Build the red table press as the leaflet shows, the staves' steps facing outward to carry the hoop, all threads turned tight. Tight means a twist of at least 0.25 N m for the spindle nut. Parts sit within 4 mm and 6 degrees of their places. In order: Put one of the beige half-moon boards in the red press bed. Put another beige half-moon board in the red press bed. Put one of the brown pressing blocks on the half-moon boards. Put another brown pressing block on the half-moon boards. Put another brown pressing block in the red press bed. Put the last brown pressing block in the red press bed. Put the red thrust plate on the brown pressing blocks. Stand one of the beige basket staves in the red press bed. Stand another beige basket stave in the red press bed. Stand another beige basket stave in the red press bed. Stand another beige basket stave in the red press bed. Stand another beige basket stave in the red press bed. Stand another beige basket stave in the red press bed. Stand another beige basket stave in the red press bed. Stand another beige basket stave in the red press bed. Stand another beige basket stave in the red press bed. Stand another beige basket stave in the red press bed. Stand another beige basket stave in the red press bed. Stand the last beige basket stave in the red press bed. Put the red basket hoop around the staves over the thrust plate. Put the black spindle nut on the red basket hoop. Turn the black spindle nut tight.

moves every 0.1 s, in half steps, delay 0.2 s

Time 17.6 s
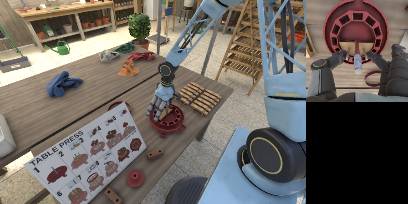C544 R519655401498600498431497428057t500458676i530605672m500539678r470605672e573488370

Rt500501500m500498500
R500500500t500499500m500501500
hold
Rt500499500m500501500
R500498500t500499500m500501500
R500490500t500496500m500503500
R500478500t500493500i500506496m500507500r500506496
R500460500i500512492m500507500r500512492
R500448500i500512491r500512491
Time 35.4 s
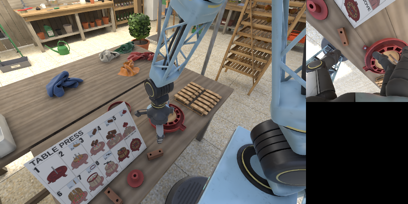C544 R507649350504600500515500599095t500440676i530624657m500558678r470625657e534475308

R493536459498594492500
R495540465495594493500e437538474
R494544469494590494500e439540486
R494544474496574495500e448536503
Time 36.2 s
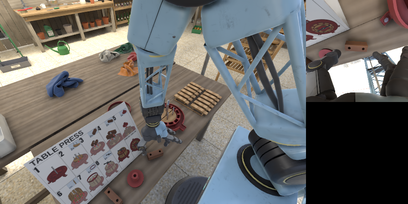C544 R505665338508599488593497536095t500440676i530624657m500558678r470625657e510491302

R500508500
hold
hold
hold
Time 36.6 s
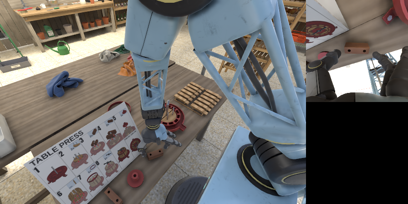C544 R505668338507599487593498535095t500440676i530624657m500558678r470625657e508492304

R502518497
R504534493500498500500
R502540497
R501534498
R501520498
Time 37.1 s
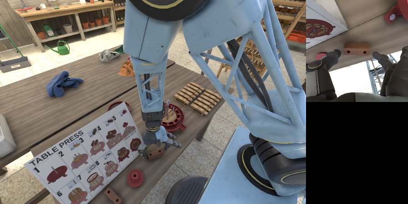C544 R505673337507599487593498536095t500440676i530624657m500558678r470625657e504496309

hold
hold
hold
Rt500503500m500498500
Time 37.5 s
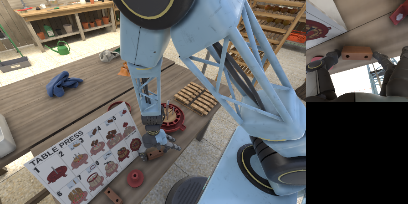C544 R505677336507599487593498536095t500440676i530624657m500558678r470625657e503498311

Rt500506500m500495500
Rt500510500m500492500
Rt500509500m500490500
Rt500502500i500499501m500494500r500499501
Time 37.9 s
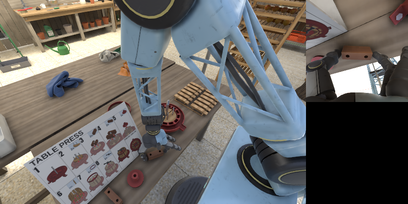C544 R505677336507599487593498536089t500443676i530624657m500555678r470625657e503498311

Rt500505500i500494505m500489499r500493506
Rt500510499i500493506m500482498
Rt500512499i500492506m500482498r500492506
Rt500514499i500492506m500481498r500492506
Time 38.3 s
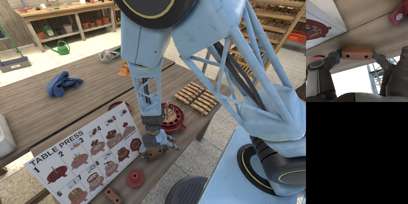C544 R505677336507599487593498536080t500447676i530621660m500550678r470621660e503498311

Rt500514499i500492506r500492506
R500498500i500492505r500492505
R500482500i500492505r500492505
R498462503502496501500i500492505m500480497r500492505
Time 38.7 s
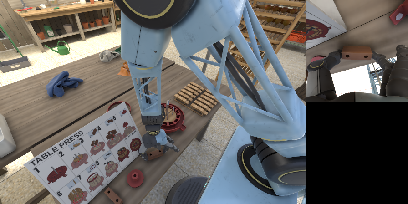C544 R505677336507599487593498536078t500448676i530612667m500549678r470612667e503498311

R494434515505476503500i500492505r500492505
R488412530508452507500i500492505r500492505
R487404548510428510500
R487404564510410510500
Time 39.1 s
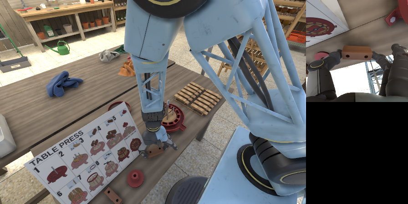C544 R504666339506599491588499548078t500448676i530602673m500549678r470602673e514488303

R492410580507402508500
R502420591503402506500
R513438595502408501500
R522454595501416498500
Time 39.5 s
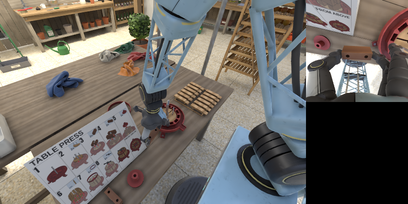C544 R502646354501600499538500592078t500448676i530598676m500549678r470598675e534475307

R531470596501418494500e522498547
R546482597503414490500e512502544
R551494588507418488500
R548500573509428489500
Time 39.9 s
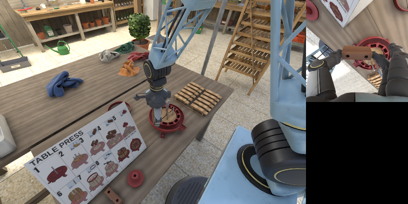C544 R508636375503600501473499596078t500448676i530598676m500549678r470598676e541473317

R539506554508446491500
R526512535507466495500
R515518518506482497500
R506522506
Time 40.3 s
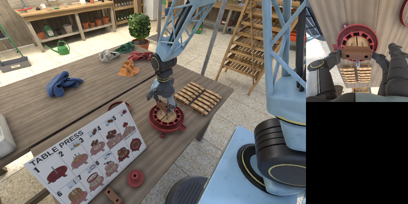C544 R518637390507599509431499572078t500448676i530598676m500549678r470598676e542474324

R500518500500498500500
R500510500500500500500
R501504498
hold
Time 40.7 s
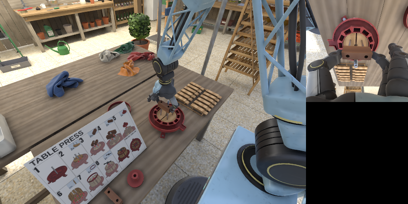C544 R519641392507599511427498568078t500448676i530598676m500549678r470598676e540476326

hold
hold
hold
hold
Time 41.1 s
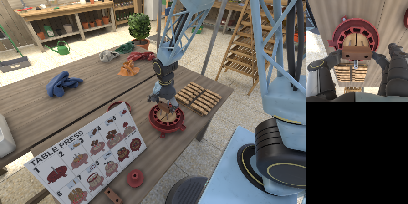C544 R519641391508599511427498568078t500448676i530598676m500549678r470598676e539476326

hold
R502500501
R504502500497500501500
R504504500
R502504501
R500506500
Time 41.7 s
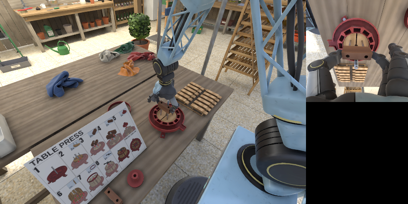C544 R520642391507599510427498568078t500448676i530598676m500549678r470598676e540476327

R500508500
R502510501
R500514500
R501524498
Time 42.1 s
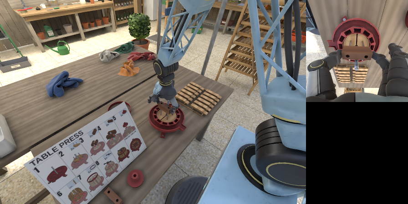C544 R520643392507599510427498569078t500448676i530598676m500549678r470598676e539477328

R500534500
R500542500
R500544500
R500542500
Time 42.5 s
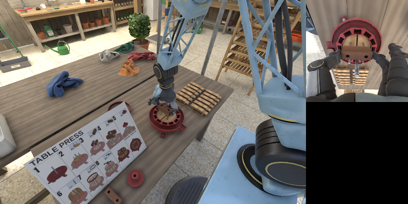C544 R520649392507599510427499568078t500448676i530598676m500549678r470598676e534481333

R500536500
R500526500
R500516500
hold
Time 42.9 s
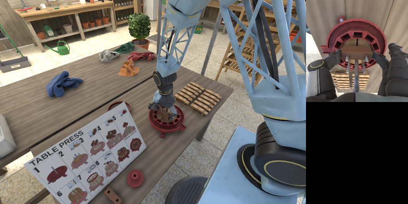C544 R520658391508599510427499569078t500448676i530598676m500549678r470598676e530485338

hold
hold
Rt500510499m500485498
Rt500503500m500495500
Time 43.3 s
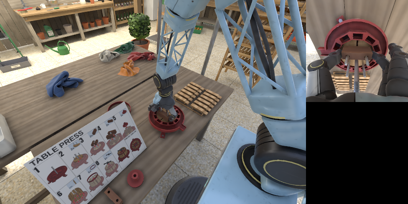C544 R520660391507599510427498569078t500448676i530598676m500549678r470598676e530486339

R500498500t500499500m500501500
hold
Rt500499500
R500498500t500499500m500501500
R500492500t500497500m500502500
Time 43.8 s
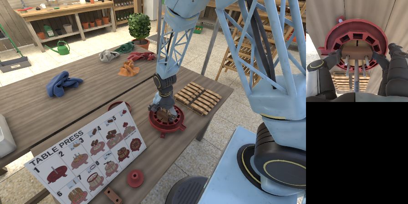C544 R520659391507599510427498569082t500446676i530598676m500552678r470598676e530486339

R500482500t500493500i500509495m500507500r500509495
R501466498t500492500i500515491m500507500r500515491
R500456500t500495500i500519487m500505500r500519487
R500470500i500517488r500517488
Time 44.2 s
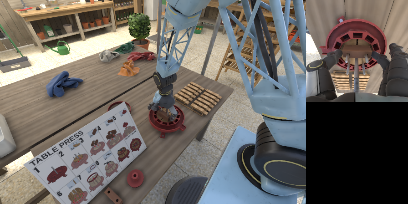C544 R520655391507599510427498569092t500441676i530605672m500557678r470605671e532483336

Ri500512490r500512491
Ri500507494r500507494
R500500500i500504497r500503497
R499496497500498500500t500502500i500503498m500499500r500502498
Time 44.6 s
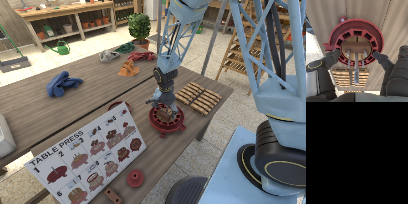C544 R520652392507599510427498568096t500439676i530622659m500559678r470623659e534481333

R496490486500490500500i500501500m500496500r500503497
R493482471499480502500t500506500i500497503m500490500r500501499
R486464444496462503500t500501500i500499500m500499500r500504497
R479450419495444502500i500501499
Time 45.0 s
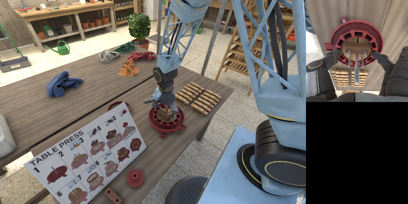C544 R519649388506599510422498563090t500441676i530624658m500555678r470620661e537479331

R470444403490428501500
R463448394487416502500
R455460392487408499500
R447472390488404498500m500501500
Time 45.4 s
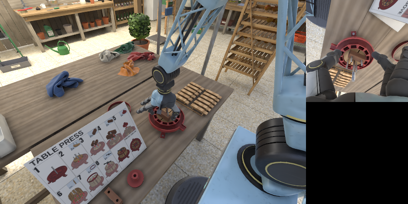C544 R512638368500600506401499515092t500441676i530625657m500556678r470624657e552470321

R436488389492406498500e503496474
R431500390494408499500
R428506391497412498500
R424508395498414499500
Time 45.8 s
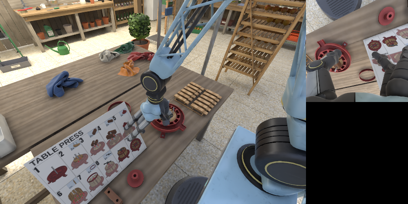C544 R500635344500600501416500446092t500441676i530625657m500557678r470625657e555468315

R422512399497414501500
R419516399497412501500
R421528403497408501500
R427542406496404500500
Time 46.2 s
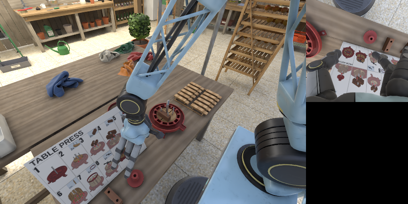C544 R483637321500600501467501406092t500441676i530625657m500557678r470625657e545471313

R431556411496402500500
R437566416495402502500
R443572422496406503500e406560509
R451574431497416501500e409562499
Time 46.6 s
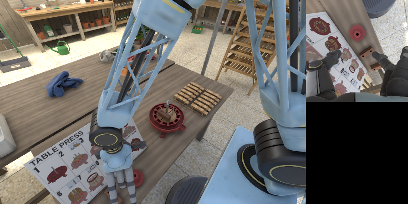C544 R467650299502600499548498412092t500441676i530625657m500557678r470625657e526481316

R465570448497438501500
R477562467497458501500
R491546483499480502500
R498532495
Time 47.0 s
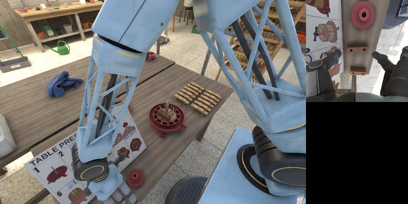C544 R460665289503600499580497441092t500441676i530625657m500557678r470625657e509493316

R500516500
R501506503
hold
hold
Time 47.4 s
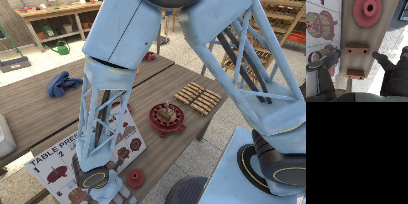C544 R459668289502600499581498441092t500441676i530625657m500557678r470625657e505496315

hold
R501516498500498500500
R503534495
R503540495
R501532498
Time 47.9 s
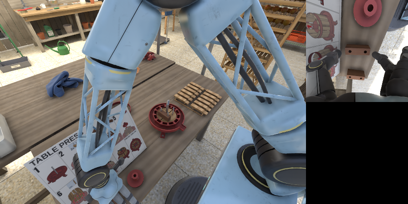C544 R460671289502600499581498441092t500441676i530625657m500557678r470625657e503499314

R500518500
hold
hold
hold
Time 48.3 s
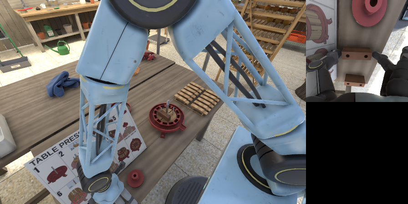C544 R460677288502600499581498441092t500441676i530625657m500557678r470625657e500502313

hold
Rt500501500m500499500
Rt500505500m500495500
Rt500508500m500492500
Rt500501500m500499500
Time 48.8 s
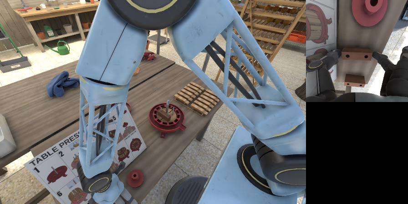C544 R460676288502600499581498441090t500442676i530625657m500555678r470625657e500502313

Rt500505500i500497503m500492500r500497502
Rt500509499i500493506m500485498r500493506
Rt500513499i500493506m500480498r500493506
Ri500492506m500483498r500492506
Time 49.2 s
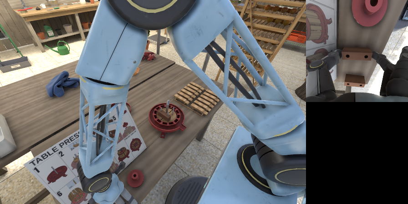C544 R460676288502600499581498441080t500446676i530622659m500549678r470622659e500502313

R502496501t500514499i500492506m500481498r500492506
R502482501i500492506r500492506
R502464505500504500500i500492505r500492505
R511440522500520500500i500492505r500492505
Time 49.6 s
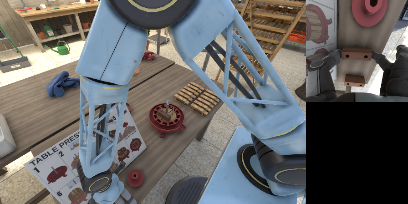C544 R460675288502600499581498441078t500447676i530612667m500549678r470612667e501500313

R519420543500540500500i500492505m500480497r500492505
R533412564502558501500i500492505r500492505
R540410580502570501500
R545414587500578500500
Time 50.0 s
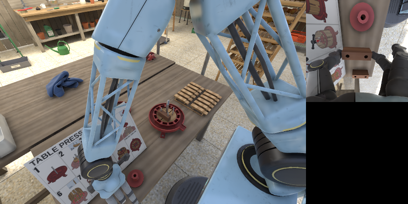C544 R464659297501600499562499421078t500447676i530603673m500549678r470602673e515488317

R549416592500580500500e601440500
R553422594501580498500
R554426592501580498500
R555430598501580498500
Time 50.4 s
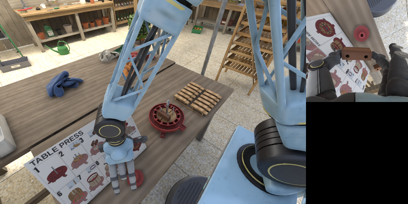C544 R474641317499600499506499400078t500447676i530599675m500549678r470599675e538475317

R557432599501580498500
R560434598501580498500
R561438599501580498500
R562442602501578498500
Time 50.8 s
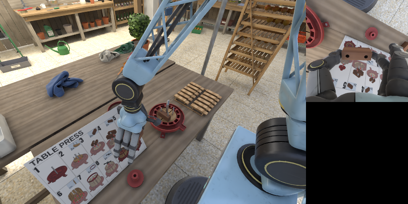C544 R487626338499600499447499415078t500447676i530599675m500549678r470599675e557467314

R562444602501576498500
R564448603501576498500
R566450604501576498500
R567454604501578498500
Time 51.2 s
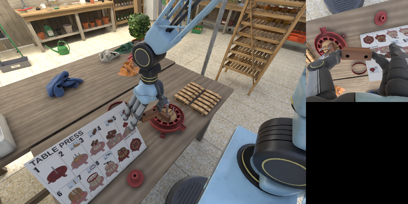C544 R501613360499600499408498460078t500447676i530599675m500549678r470599675e569464312

R570456604501580498500
R572468605501584498500
R571488602500584500500
R562528590502576501500
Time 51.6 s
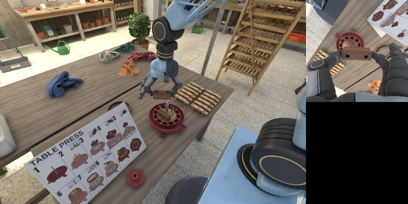C544 R516604383498600499402498521078t500447676i530599675m500549678r470599675e574463313

R551566572503562499500
R534600549501542498500
R519620531503526499500
R509620517503514499500
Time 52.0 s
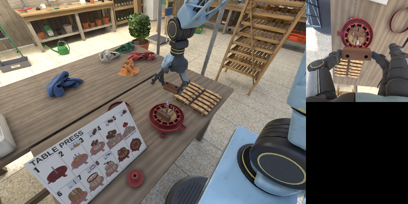C544 R527616399498600500423498563078t500447676i530599675m500549678r470599675e567467325

R504604505
R503574499503500499500
R499544497
R498520499
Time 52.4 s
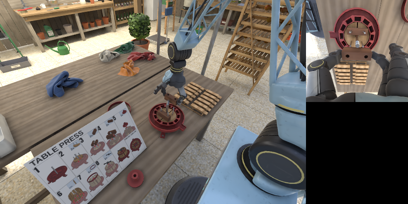C544 R529639401498600501428498569078t500447676i530599675m500549678r470599675e556474340

R498508499
R500502500
hold
hold
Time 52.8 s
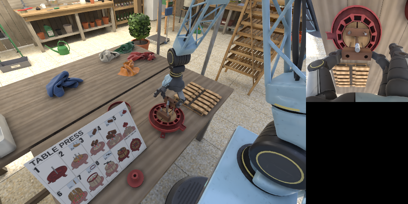C544 R529641401498600501428498569078t500447676i530599675m500549678r470599675e555475342

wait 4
R498506499499498502500
R499510497
R501510498
R498508499
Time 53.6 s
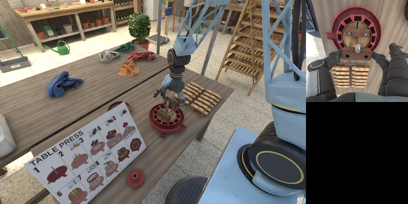C544 R529642401498600501427498568078t500447676i530599675m500549678r470599675e555476343

R498510499
R500514500
R500524500
R500534500
